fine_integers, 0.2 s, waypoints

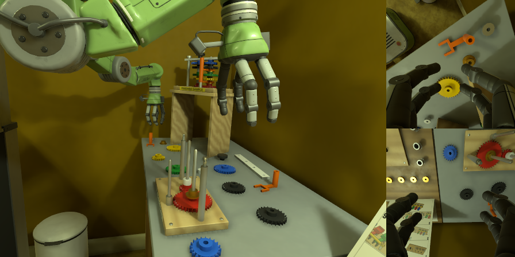R 448 -197 290, 17 0 -99, 0 100 0, 100, tips 18 -58 146, 18 58 146, -18 58 146, -18 -58 146. L 360 591 128, 5 -5 -100, 56 83 -1, 31, tips 18 24 146, 18 -24 147, -18 -23 147, -18 24 147. Base. Camera 250 -573 335, 25 95 -20, 97 -25 5
44847,-19714,28964,43,29693,4,9991,1842,-5836,14617,1842,5755,14648,-1842,5755,14648,-1842,-5758,14649,35984,59064,12849,9006,29443,-470,3139,1836,2367,14647,1842,-2371,14652,-1842,-2331,14655,-1842,2360,14662,0,0,0

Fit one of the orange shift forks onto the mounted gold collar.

44822,-19761,28964,48,29698,11,9925,1842,-5802,14588,1842,5751,14699,-1842,5751,14699,-1842,-5749,14700,35042,63436,11849,6452,30313,-144,3119,1836,2337,14640,1842,-2405,14664,-1842,-2297,14621,-1842,2320,14669,31,12,2
